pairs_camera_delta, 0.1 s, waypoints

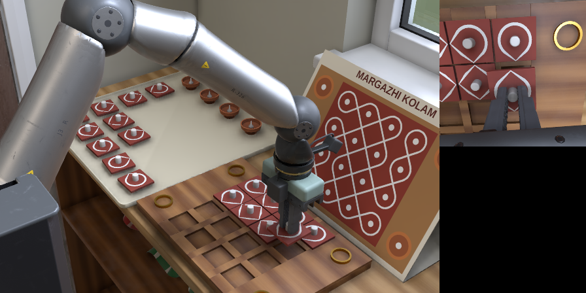R 127 140 1171, 1 83 56, 60 44 -66, 12. Camera 851, 0 -83 -56

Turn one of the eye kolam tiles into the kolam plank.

position x=+4 y=+8 z=-2 rotation rx=+0.1 ry=+1.3 rz=+0.8 grip=-12
